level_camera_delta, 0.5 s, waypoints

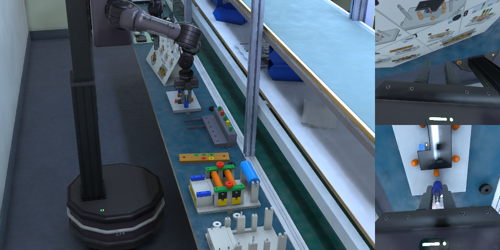R -8 1188 2424, 0 100 0, 98 0 19, 19. L -168 1078 2870, 0 100 0, -15 0 -99, 29. Base. Camera 1238, 0 48 88, 100 0 0

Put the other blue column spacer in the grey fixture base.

R501500500500500500512 L500500500 B500500500
